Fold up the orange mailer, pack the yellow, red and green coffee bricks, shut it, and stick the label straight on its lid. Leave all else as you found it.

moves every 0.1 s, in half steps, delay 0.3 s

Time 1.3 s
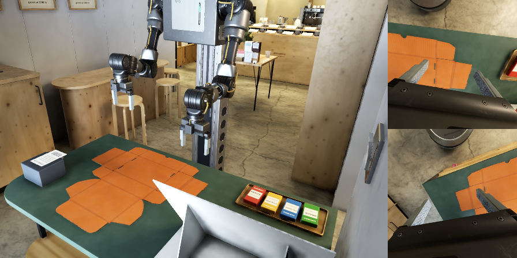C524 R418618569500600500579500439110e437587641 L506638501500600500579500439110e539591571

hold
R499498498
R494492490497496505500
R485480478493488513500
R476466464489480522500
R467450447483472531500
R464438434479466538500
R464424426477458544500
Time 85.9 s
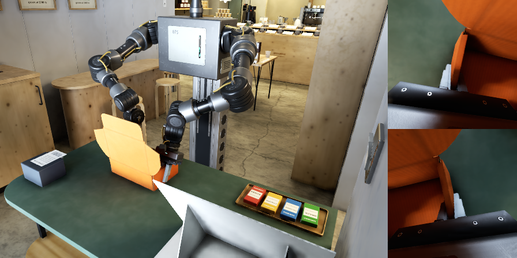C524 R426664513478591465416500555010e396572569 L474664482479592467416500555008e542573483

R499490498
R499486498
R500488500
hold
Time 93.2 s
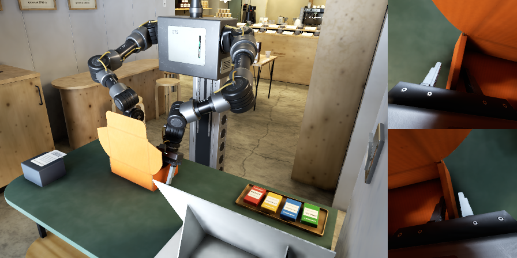C524 R426664513477591465417500555030e396572569 L474664481477591465417500555060e543573483

R500484500497500503500 L500486498493498504500
R500456500 L502462499491498504500
R500432498 L504438499
R500424500 L502422499500500500500
R498428501500504498500e491448488 L510422500504494499500
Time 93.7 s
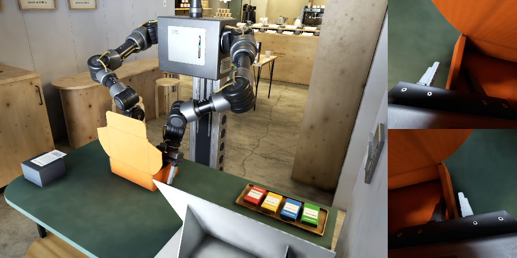C524 R426661513476590464417500555030e396572569 L474662481476590463416500555062e543573483

R495440505501510496500e493442486 L525434498509484498500e497446485
R492458508502520490500e494444488 L545456494515470497500e502438484
R489474514504532484500e494448492 L565476493521456499500e513438487
R486484517505538481500e491452496 L580490492525446498500e534448487
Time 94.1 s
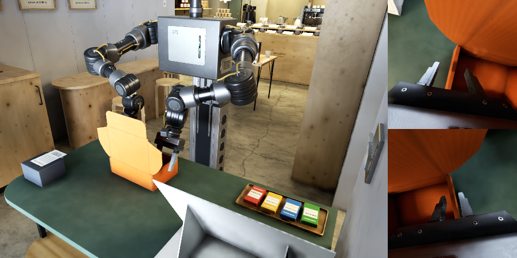C524 R426646513476590464418501557030e393563567 L475646481476590463415499552062e544565480

R485488519506540481500e486466505 L587494489527442498500e542454489
R487490520506540481500e484476509 L588496492527440498500e553464492
R488488518505540481500e481474510 L586496493525440498500e563482496
R488488518505540479500e478480515 L586496493525442498500e572492500
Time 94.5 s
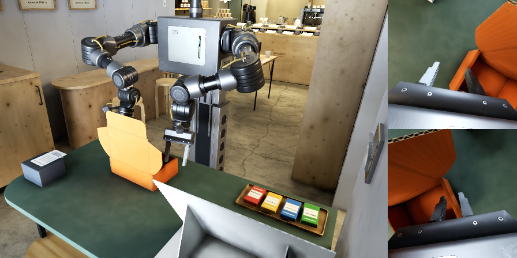C524 R423641516480594471433508574030e392551565 L489642479488595471402494521062e548553477

R488488518505540479500 L584496491525448498500
R488490518505540481500 L583498488523460499500
R486492517505540481500 L586502483519476498500
R488488516505538481500 L590506476513498499500
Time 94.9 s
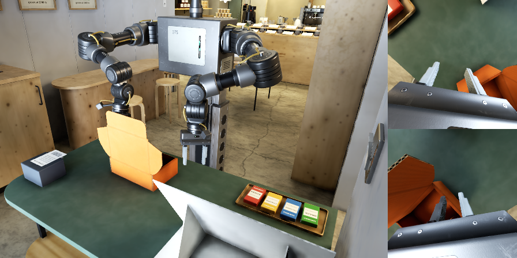C524 R420638520487597480460513591030e388547568 L508641477498599487403495478062e561548476

R488488516505538481500 L595510471509518498500
R488490516505538481500 L598514465504536499500
R488490516505538481500 L599516462502548500500
R488490516505538481500 L597518461500552500500
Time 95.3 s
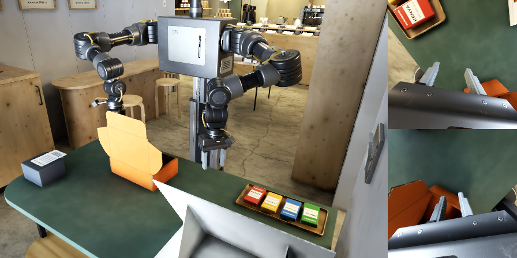C524 R418636523496599486489514598030e382547573 L526641473500600498406499466062e579547479

R488488516504538482500 L598518459498554500500
R489488514505538481500 L600516458498556500500
R489488514505538481500 L600516458500556500500
R489488514505538481500 L600516460500554500500
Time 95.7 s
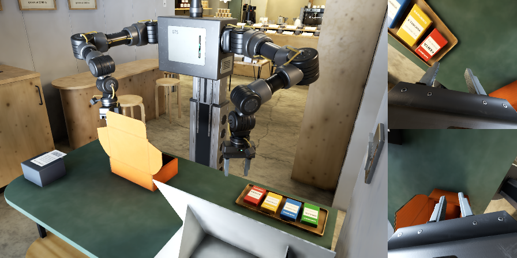C524 R415634526506599488519510598030e376548579 L547645465500600500400500500062e595547484

R489488514505538481500 L598516459500554500500
R491492510503528486500e481502528 L577514469498544500500
R497496505502514492500e491496512 L539506484498522500500
hold
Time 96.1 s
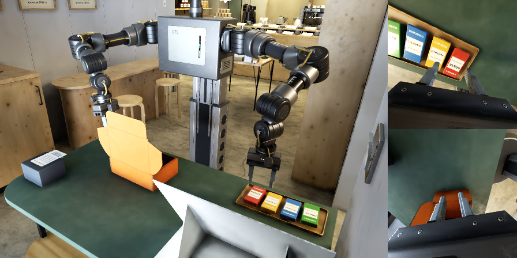C524 R413631529517598488547503588030e371550586 L568648456500600500408500539062e605546489

hold
L498500501
hold
hold
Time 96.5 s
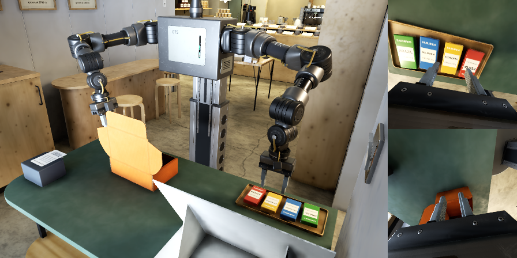C524 R412630530521597487555499583030e368550590 L576650452500600500415500552062e609546492

R501498502 L499498504
hold
L500498502
hold
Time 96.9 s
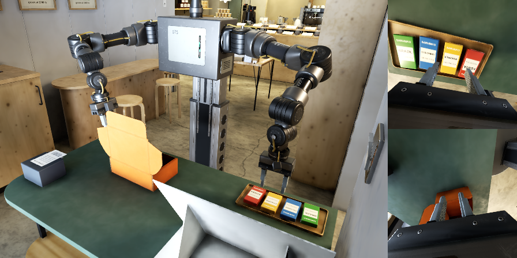C524 R412630530521597487555499583030e368550590 L576650453500600500414500552062e609546491

hold
L503522497500500500494
L506544491
L506550491500498500500
L503542495
